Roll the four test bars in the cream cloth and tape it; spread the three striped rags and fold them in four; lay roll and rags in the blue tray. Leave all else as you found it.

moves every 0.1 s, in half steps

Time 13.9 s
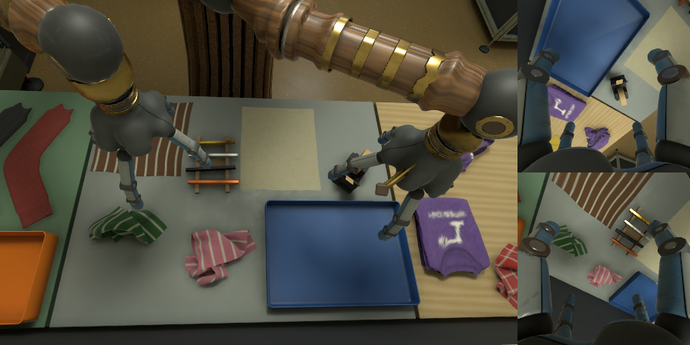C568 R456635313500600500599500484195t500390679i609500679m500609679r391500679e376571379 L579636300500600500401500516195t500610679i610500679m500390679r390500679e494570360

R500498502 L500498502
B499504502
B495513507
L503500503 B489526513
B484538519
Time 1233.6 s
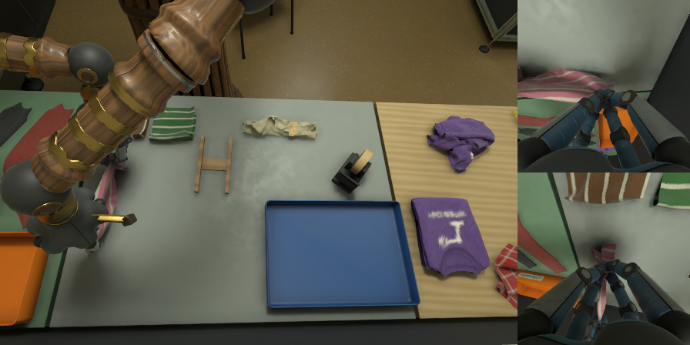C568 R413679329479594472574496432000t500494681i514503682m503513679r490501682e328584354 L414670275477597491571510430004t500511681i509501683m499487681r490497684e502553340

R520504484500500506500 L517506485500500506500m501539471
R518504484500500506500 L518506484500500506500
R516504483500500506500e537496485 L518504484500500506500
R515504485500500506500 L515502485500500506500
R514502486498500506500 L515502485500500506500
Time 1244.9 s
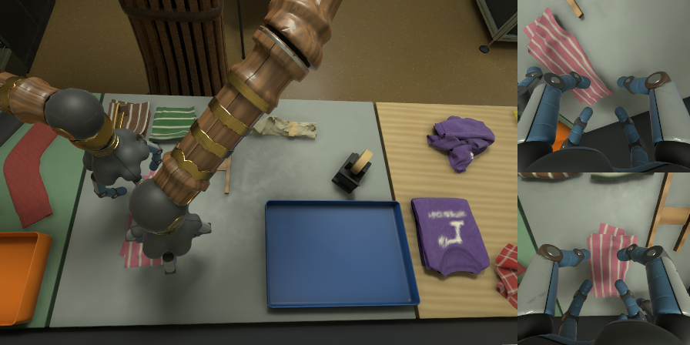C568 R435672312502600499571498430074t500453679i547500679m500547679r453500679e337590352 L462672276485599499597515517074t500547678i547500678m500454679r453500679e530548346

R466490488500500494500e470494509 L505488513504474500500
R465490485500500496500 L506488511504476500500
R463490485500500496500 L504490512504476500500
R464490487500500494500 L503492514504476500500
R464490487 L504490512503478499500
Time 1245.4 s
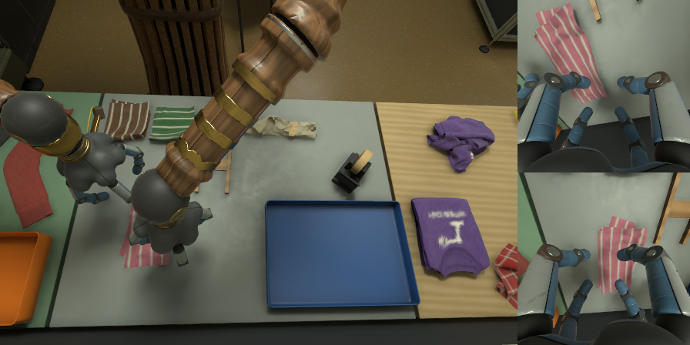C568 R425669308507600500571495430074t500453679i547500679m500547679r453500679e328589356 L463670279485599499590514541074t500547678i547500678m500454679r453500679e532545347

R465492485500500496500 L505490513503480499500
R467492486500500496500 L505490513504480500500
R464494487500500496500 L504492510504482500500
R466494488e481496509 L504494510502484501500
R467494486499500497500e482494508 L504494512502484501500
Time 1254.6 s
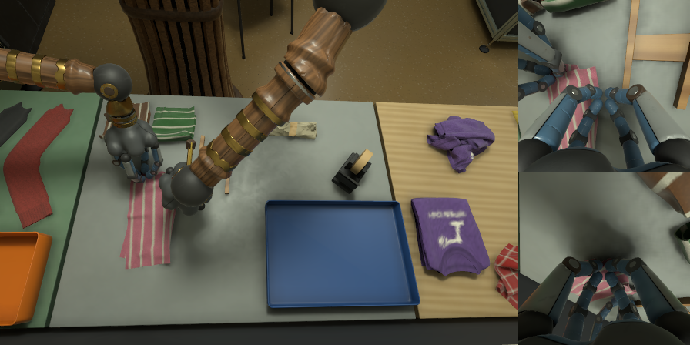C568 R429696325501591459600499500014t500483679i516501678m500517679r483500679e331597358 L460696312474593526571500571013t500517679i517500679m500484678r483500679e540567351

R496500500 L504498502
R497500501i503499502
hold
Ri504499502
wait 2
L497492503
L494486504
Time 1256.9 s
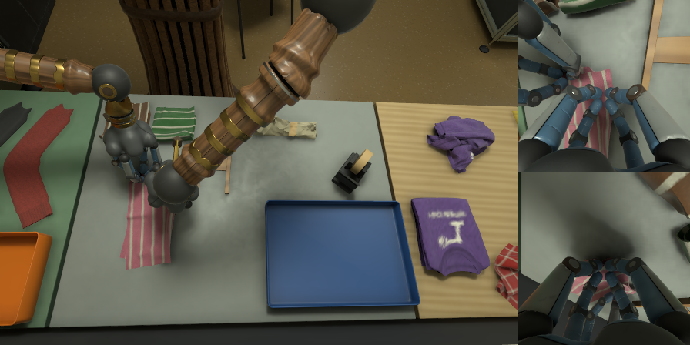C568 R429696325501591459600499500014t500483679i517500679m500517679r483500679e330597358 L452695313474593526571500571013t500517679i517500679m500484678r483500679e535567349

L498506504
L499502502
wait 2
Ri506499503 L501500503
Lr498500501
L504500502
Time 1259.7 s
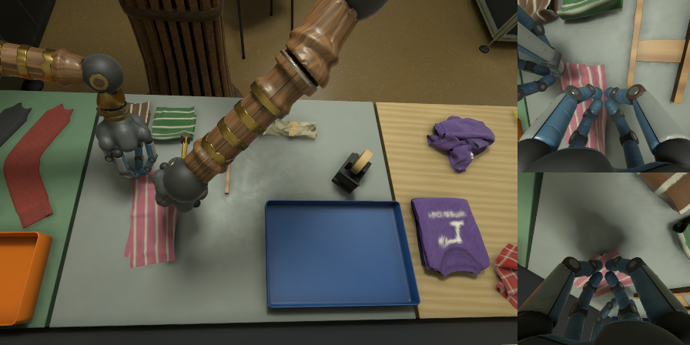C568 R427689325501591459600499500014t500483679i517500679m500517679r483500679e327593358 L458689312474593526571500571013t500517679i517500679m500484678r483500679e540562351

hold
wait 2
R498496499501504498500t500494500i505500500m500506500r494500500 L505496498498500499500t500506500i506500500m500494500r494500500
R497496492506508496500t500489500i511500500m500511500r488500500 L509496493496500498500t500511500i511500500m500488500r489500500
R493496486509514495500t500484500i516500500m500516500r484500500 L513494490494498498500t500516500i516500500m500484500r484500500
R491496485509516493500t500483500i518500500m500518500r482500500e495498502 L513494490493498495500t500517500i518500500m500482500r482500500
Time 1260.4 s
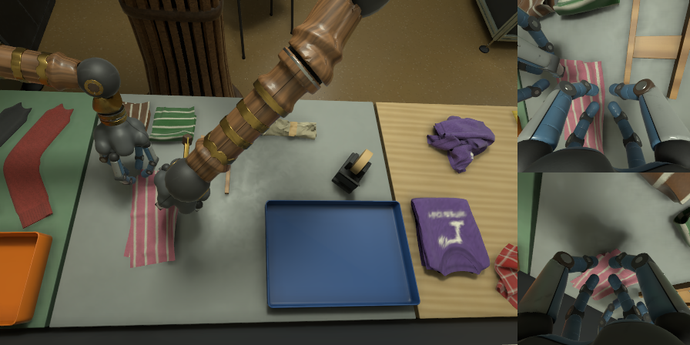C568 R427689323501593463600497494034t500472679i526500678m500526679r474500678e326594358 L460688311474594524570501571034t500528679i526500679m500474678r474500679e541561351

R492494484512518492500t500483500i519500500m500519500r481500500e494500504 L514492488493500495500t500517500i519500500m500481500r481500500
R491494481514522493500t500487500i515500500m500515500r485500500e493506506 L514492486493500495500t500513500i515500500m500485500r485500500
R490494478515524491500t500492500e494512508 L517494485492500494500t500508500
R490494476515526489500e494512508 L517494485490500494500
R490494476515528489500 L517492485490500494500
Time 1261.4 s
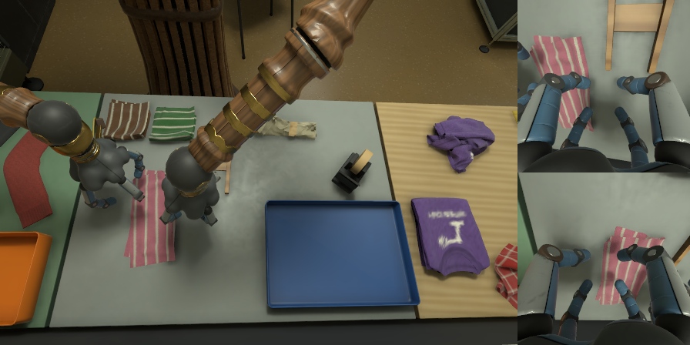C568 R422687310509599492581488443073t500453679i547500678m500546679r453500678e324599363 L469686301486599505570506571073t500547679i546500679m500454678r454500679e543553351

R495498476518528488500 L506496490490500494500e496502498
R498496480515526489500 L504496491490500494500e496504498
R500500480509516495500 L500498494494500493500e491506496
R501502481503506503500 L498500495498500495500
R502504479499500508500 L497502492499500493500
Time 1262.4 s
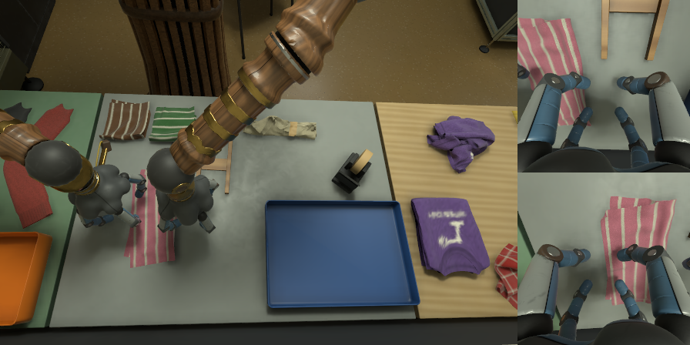C568 R423690299505600500571496430073t500453679i547500678m500546679r453500678e335599357 L470687296497600500571502571073t500547679i546500679m500454678r454500679e537553348

R507510483499500508500e538492481 L497504497500500494500e488528497
R504510484500500506500 L496504498500498496500e492524499
R503506488500500504500 L496502498500500496500e488518497
R502506494498500504500 L497504501
R503502497 L498498499499500497500
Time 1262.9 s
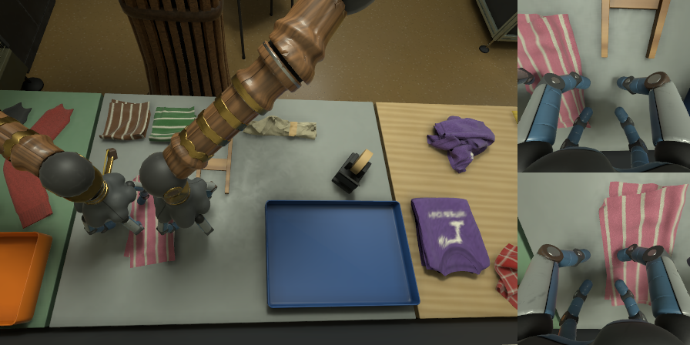C568 R424693295499600500571501430074t500453679i547500678m500546679r453500678e342598354 L469689294501600500571499571073t500547679i546500679m500454678r454500679e535557348

L499498502
R497498501500500500500
hold
R499498502
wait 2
R497504503
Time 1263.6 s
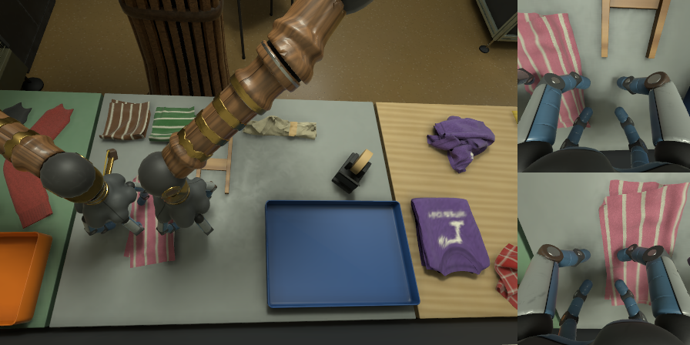C568 R424693294499600500571501430074t500453679i547500678m500546679r453500678e342598354 L469689294502600500570499571073t500547679i546500679m500454678r454500679e534557348

R493508506502500501500
R493510506
R496510505503500499500
R497510503
R498506504
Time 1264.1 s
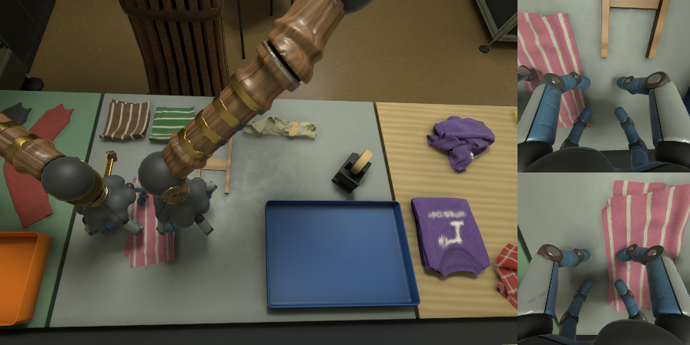C568 R422696295499600501571502430074t500453679i547500678m500546679r453500678e342599355 L469689294502600500570499571073t500547679i546500679m500454678r454500679e534557348

R498504504
R499502502
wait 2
Rt500503500i498500500m500499500r501500500
R499502502t500505500i496500500m500496500r504500500
Rt500505500
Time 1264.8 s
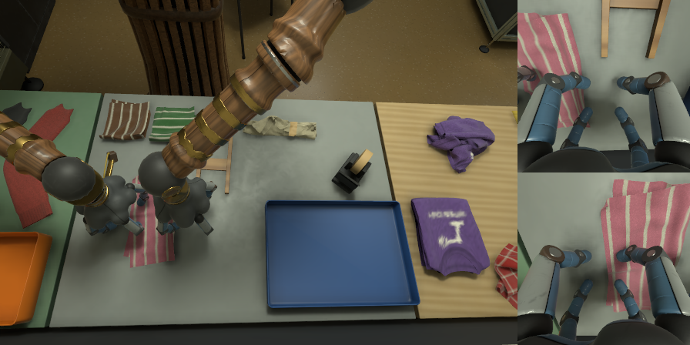C568 R423697295499600501571501430067t500457679i544500678m500544678r455500678e342600355 L469689294502600500570499571073t500547679i546500679m500454678r454500679e534557348

Rt500505500i496500501m500497501r504500501
Rt500505500i496500501m500497501r504500501
Rt500505500i496500500m500497501r504500500
Rt500505500i495500500m500496500r505500500
Rt500505500i495500500m500496500r505500500
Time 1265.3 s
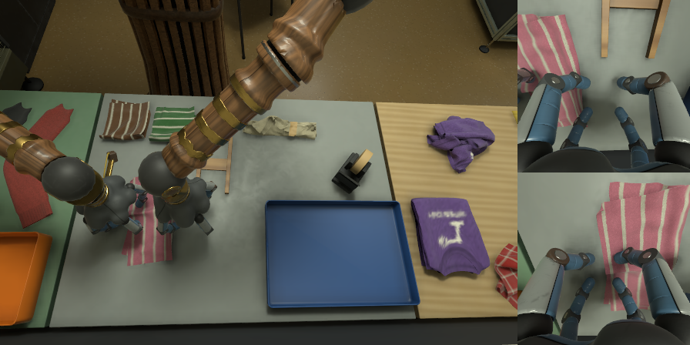C568 R423697295499600501571501430054t500465679i538500679m500538678r461500679e342600355 L469689294502600500570499571073t500547679i546500679m500454678r454500679e534557348

Rt500505500i495500500m500496500r505500500
Rt500505500i495500500m500496501r505500500
Rt500505500i495500500m500497501r505500500
Rt500505500i496500500m500496501r505500500
Rt500505500i495500500m500496500r506500500
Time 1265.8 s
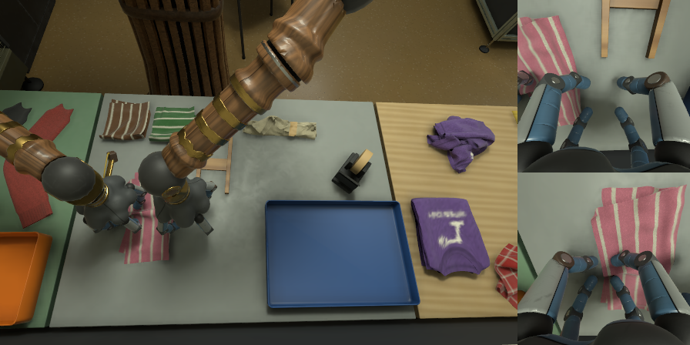C568 R423697295499600501571501430041t500472679i531500679m500533679r468500679e342600355 L469689294502600500570499571073t500547679i546500679m500454678r454500679e534557348

Rt500505500i496500500m500496500r506500500
Rt500505500i496500500m500496500r506500499
Rt500505500i496500500m500496500r506500499
Rt500505500i496500500m500496501r505500500
Rt500505500i496500500m500497501r504500500
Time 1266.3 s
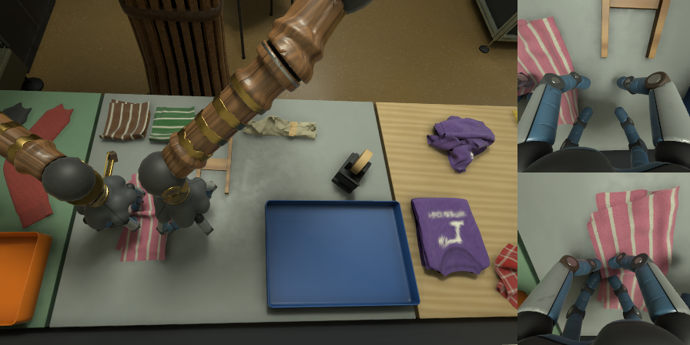C568 R423697295499600501571502430025t500481679i525500678m500525678r477500679e342600355 L469689294502600500570499571073t500547679i546500679m500454678r454500679e534557348

Rt500505500i496500500m500496500r505500500
Rt500505500i496500500m500496500r505500500
Rt500505500i496500500m500496500r505500500
Rt500505500i496500501m500496501r505500500
Rt500505500i496500501m500496501r505500500
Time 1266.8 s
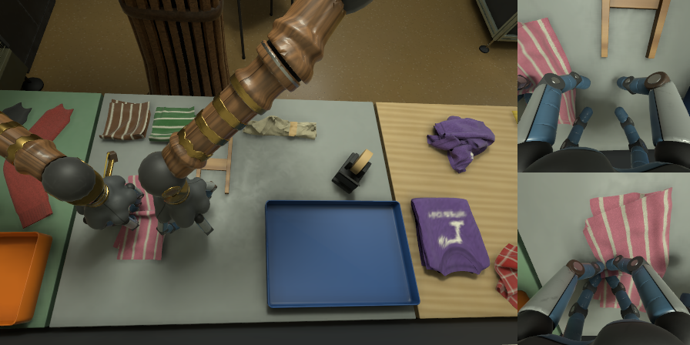C568 R423697295499600501571502430011t500489679i519500679m499519679r484500679e342600355 L469689294502600500570499571073t500547679i546500679m500454678r454500679e534557348

Rt500505500i496500501m501496501r505500500
Rt500506500i495500500m501495500r506500500
Rt500507500i494500500m500495500r507500499
Rt500508499i493500499m500494499r504499498
Rt500503498i497500499m500493499
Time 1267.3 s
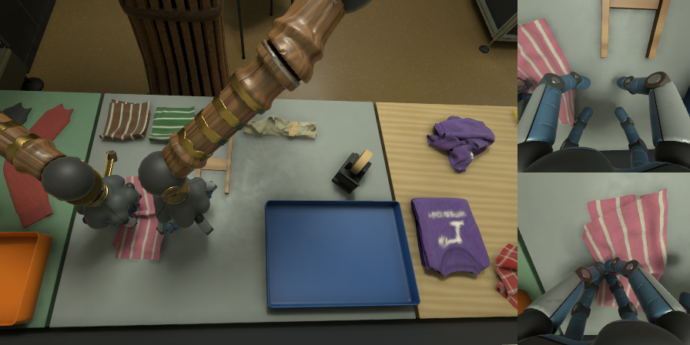C568 R423696295499600501571502430003t500493682i515500681m500515680r485501681e342600355 L469688294502600500570499571073t500547679i546500679m500454678r454500679e534557348

Rm500492498
Rt500514493i484500491m500485492r518499491
Rt500524487i471500482m500474482r530499482
Rt500531481i462501473m500465473r539499472
Rr539498471
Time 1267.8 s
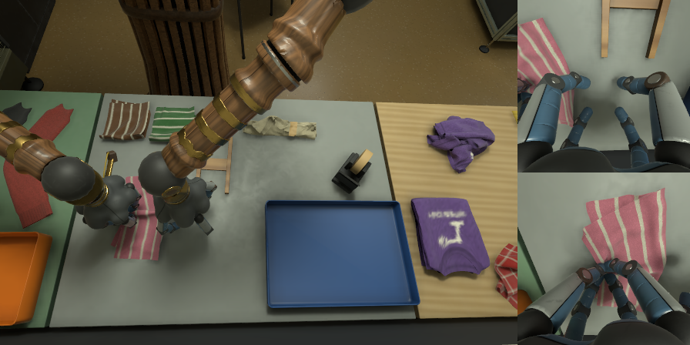C568 R423696295499600501571502430000t500494681i513499679m500513680r486502680e342600355 L469689294502600500570499571073t500547679i546500679m500454678r454500679e534557348

R501504503
R503504503
R503504503
R503504503
R506504502
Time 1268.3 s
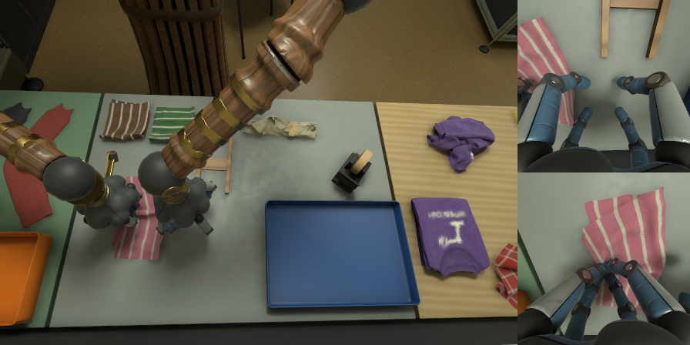C568 R423696295499600501571502430000t500494681i513499679m500513680r486502680e343600355 L469689294502600500570499571073t500547679i546500679m500454678r454500679e534557348

R506504502
R505504504
R505504504
R507504505
R507504503
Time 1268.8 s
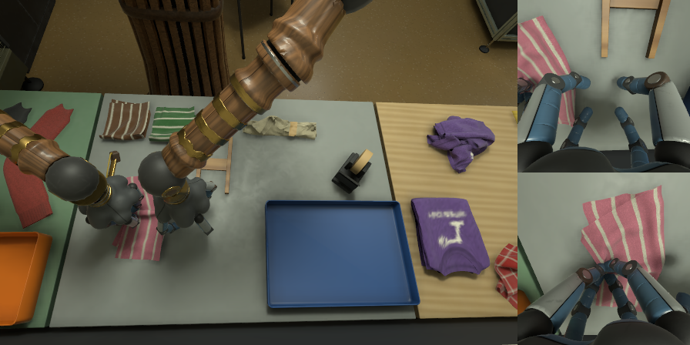C568 R424696295499600501571502430000t500494681i513499679m500513680r486502680e344600355 L469689294502600500570499571073t500547679i546500679m500454678r454500679e534557348

hold
R505504504
R505504504
R506504502
R506504502
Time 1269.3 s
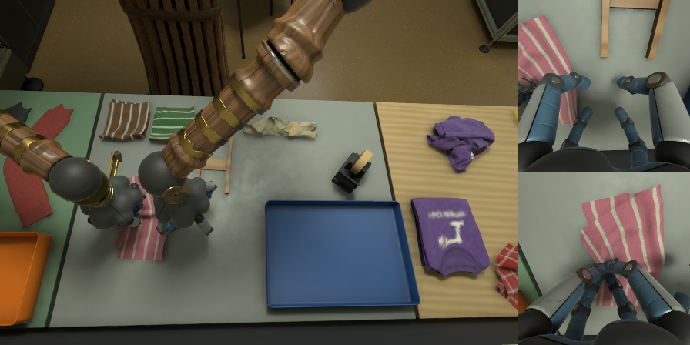C568 R426696295499600501571502430000t500494681i513499679m500513680r486502680e345600354 L469689294502600500570499571073t500547679i546500679m500454678r454500679e534557348

R505504504
R505504504
R505504504
R505504504
R506506502
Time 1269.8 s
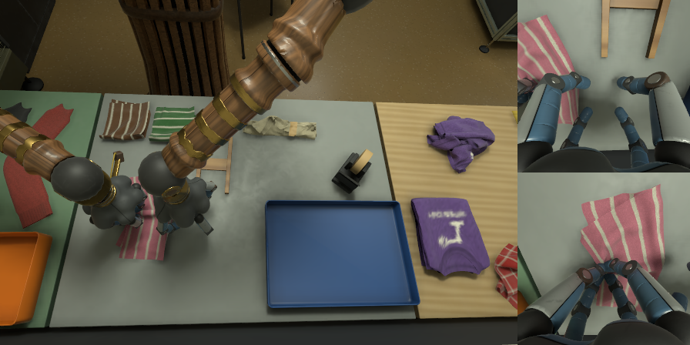C568 R426696295499600501571502430000t500494681i513499679m500513680r486502680e345600354 L469689294502600500570499571073t500547679i546500679m500454678r454500679e534557348

R507506503
hold
R505504504
R505504504
R507506503
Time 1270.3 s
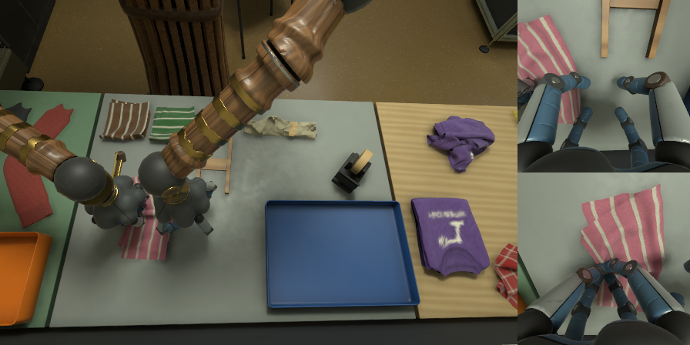C568 R428696295499600501571502430000t500494681i513499679m500513680r486502680e346600354 L469689294502600500570499571073t500547679i546500679m500454678r454500679e534557348

hold
hold
hold
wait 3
R500504504500500494500 L497498503
R498500504499500487500 L494500504
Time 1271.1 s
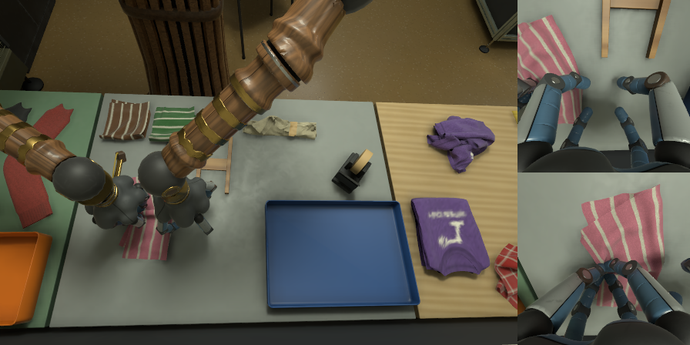C568 R428696295500600501571501430000t500494681i513499679m500513680r486502680e346600354 L469689294502600500570499571073t500547679i546500679m500454678r454500679e534557348

R497498503498500478500e465514516 L491500505
R497496503498500473500 L489500506502500501500
R494494504499500471500 L487500505
R495494502499500471500 L488502504
R495494502498500478500 L486504503
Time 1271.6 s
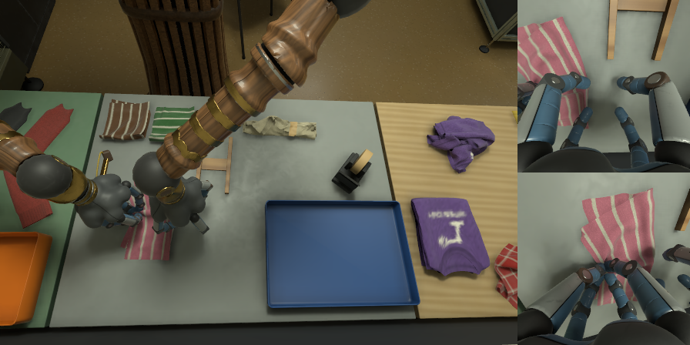C568 R428696295525597500569482430000t500494681i513499679m500513680r487502680e334606362 L466689295502600501570498571073t500547679i546500679m500454678r454500679e533558347

R497498503499500482500 L484506502
R497498501500500485500 L483510504
R499500502502500486500 L483512504
R497500501499500487500 L486512503500500500500
R497498501499500487500 L489512500e477516493
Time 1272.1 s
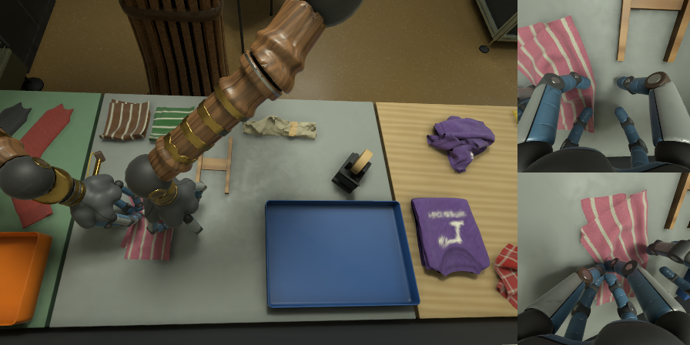C568 R428695295538593500566473430000t500494681i513500680m500513680r487502680e329611368 L462693295502600501570498571073t500547679i546500679m500454678r454500679e529561346

L495512502
L499510502
R501498503 L503510503
L501512503
L501510503
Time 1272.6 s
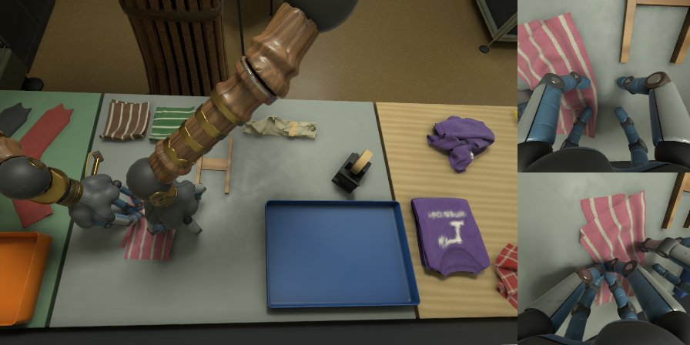C568 R428695295540592500565472430000t500494681i513500680m500513680r487502680e327613369 L461696295502600501571498571073t500547679i546500679m500454678r454500679e528564346

L501506503
L501504503
hold
Lm500499501
hold
Lt500498500i498500500m500501501r502500500
Lt500496500i496500500m500504500r505500500
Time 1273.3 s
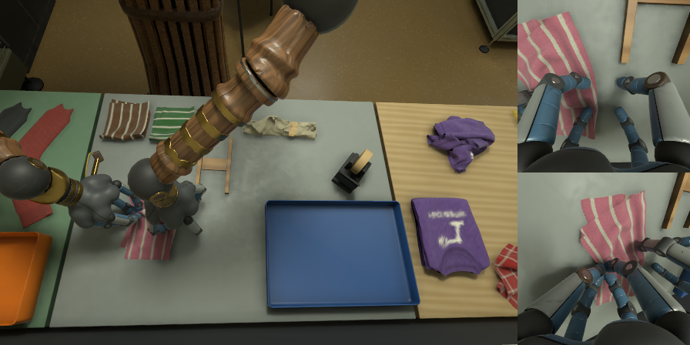C568 R428695295540592500565472430000t500494681i513500680m500513680r487502680e327613369 L461697295501600501571499571071t500546679i545500678m500454678r455500679e528564346

Lt500496500
Lt500496500i496500500m500504500r505500500
Lt500496500i496500500m500504500r505500500
Lt500496500i496500500r505500500
Lt500496500i496500500m500503500r505500500
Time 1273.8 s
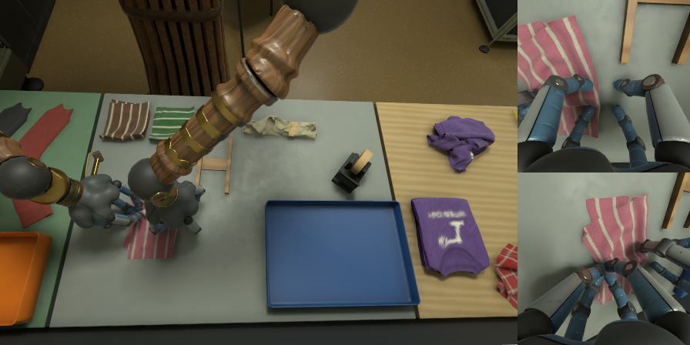C568 R428695295540592500565472430000t500494681i513500680m500513680r487502680e327613369 L461697295501600501570498571059t500539679i539500678m500460678r462500679e528564346

Lt500496500i496500500m500503501r505500500
Lt500496500i496500500m500503501r505500500
Lt500496500i496500500m500503500r505500500
Lt500496500i496500500m500504500r505500500
Lt500496500i496500500m500504500r505500500
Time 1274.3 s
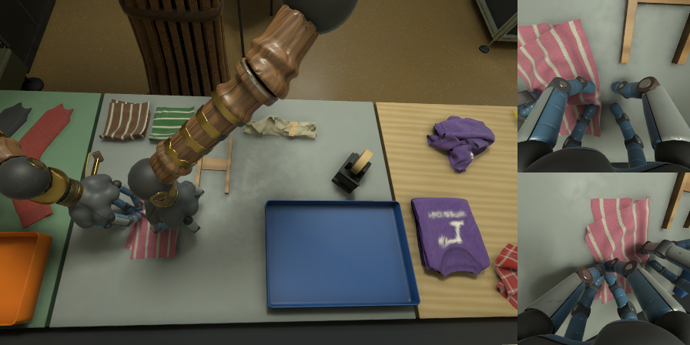C568 R428695295540592500565472430000t500494681i513500680m500513680r487502680e327613369 L461697295501600501571498571047t500532679i534500678m500465678r469500679e528564346

Lt500496500i496500500r505500500
Lt500496500i496500500m500504501r505500500
Lt500496500i496500500r505500500
Lt500496501i496500501m500504501r505500500
Lt500496500i496500500m500505500r505500500
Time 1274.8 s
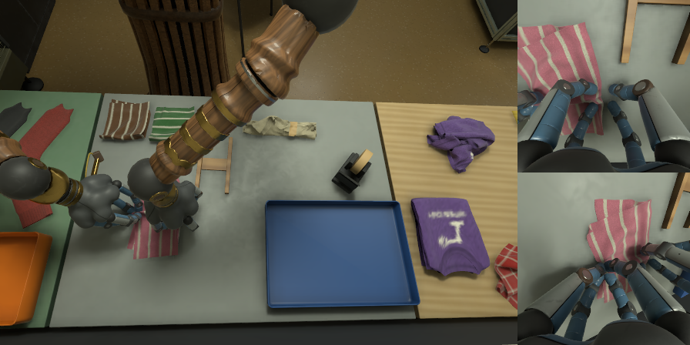C568 R428695295540592500565472430000t500494681i513500680m500513680r487502680e327613369 L461697295501600501571498571035t500526679i529499679m500471679r477500679e528564346

Lt500495500i495501500m500505500r505500500
Lt500495500i494501500m500505500r506500500
Lt500495500m500505500r506500500
Lt500495500i494500500m500505500r506500500
L502502501t500495500i494500500m500505500r506500500
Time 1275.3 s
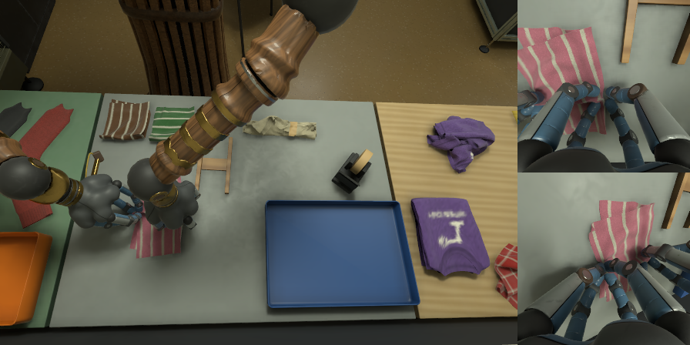C568 R428695295540592500565472430000t500494681i513500680m500513680r487502680e328613369 L461697295501600501571498571021t500518679i522499679m500478679r485500680e528564346

Lt500495500i494501499m500505500r506500499
Lt500495500i493501499m499506500r507500499
Lt500495499i493501499m499506499r506500499
Lt500494499i498500499m500501499r506500500
Lt500494500r507500501
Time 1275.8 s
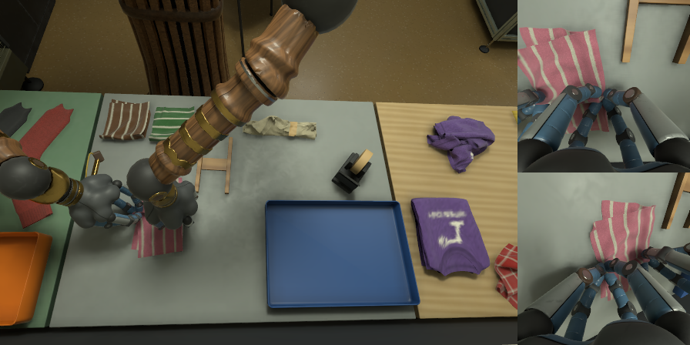C568 R428695295540592500565472430000t500494681i513500680m500513680r487502680e328613369 L461697295501600501571499571012t500512680i519500680m500481680r490499681e527564346

Lr508500500
Lt500492499r507501499
Lt500490499
Lt500489498i495500498m500505498r507502497
L499506502t500484490i482500491m500517492r521503489
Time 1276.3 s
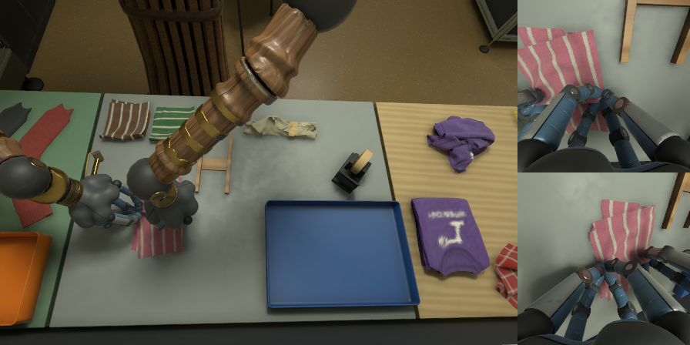C568 R428695295540592500565472430000t500494681i513500680m500513680r487502680e328613369 L461696295502600501570498571008t500508683i518500679m500481679r493496682e527564346

L497506501t500476483i470500483m500530483r535504478
L495506502t500472478i466500476m500536476r544505469
Li469500478r542505470
L497502503m499533477
L497502503t500473481
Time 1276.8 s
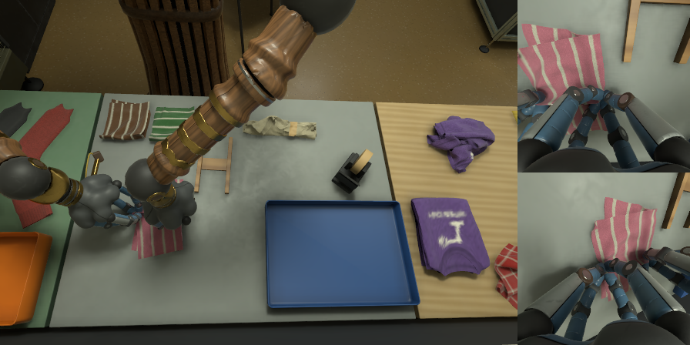C568 R428695295540592500565472430000t500494681i513500680m500513680r487502680e328613369 L460697295502600501570498571003t500507680i513501677m502485678r495496681e527565346

L494502504
L494502504
L495502502
L495502502
L494502504
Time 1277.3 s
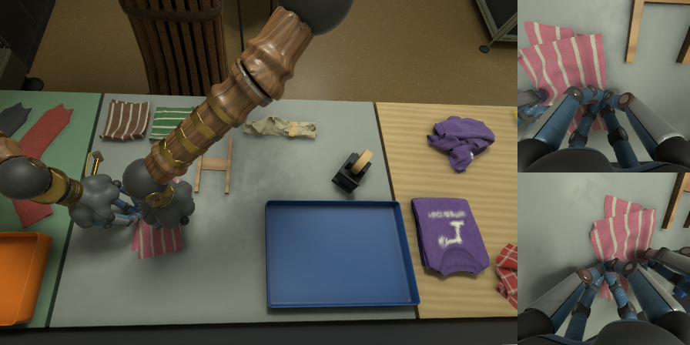C568 R428695295540592500565472430000t500494681i513500680m500513680r487502680e327613369 L459697295502600501570498571003t500507680i513501677m502485678r495496681e526565345

L494502504
L494502504
L495502502
L495502502
L494502504
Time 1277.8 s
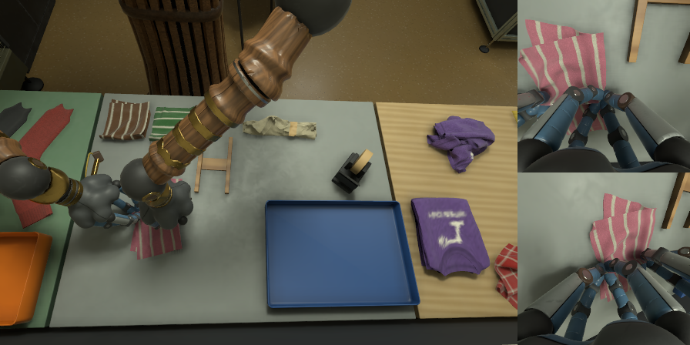C568 R428695295540592500565472430000t500494681i513500680m500513680r487502680e327613369 L458697295502600501570498571003t500507680i513501677m502485678r495496681e525565345

L492502503
hold
L495502502
L495502502e484506496
L493502501
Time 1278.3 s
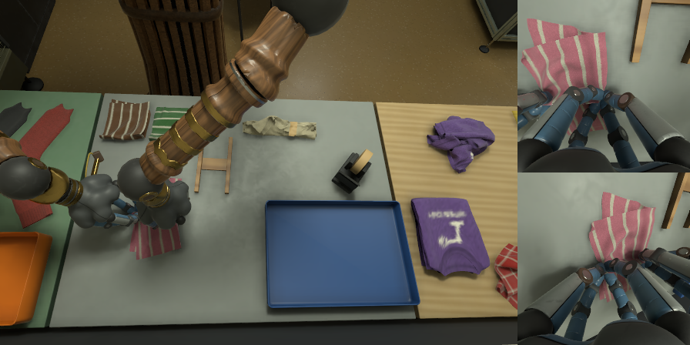C568 R428695295540592500565472430000t500494681i513500680m500513680r487502680e327613369 L457697295502600501570498571003t500507680i513501677m502485678r495496681e524565345

L495502502
L494502504
hold
L495504502
L495504502
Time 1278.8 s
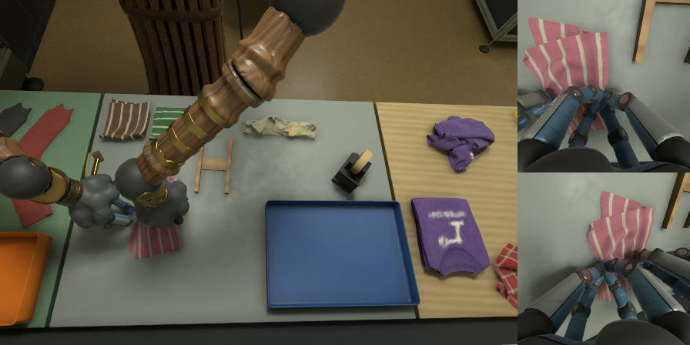C568 R428695295540592500565472430000t500494681i513500680m500513680r487502680e328613369 L456697295502600501570498571003t500507680i513501677m502485678r495496681e523565345

hold
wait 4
R501496503 L498498504
R501492503499500502500 L498494504500500504500
R502488501500500506500 L501488503500500506500
R502486501499500508500 L501482503500500506500
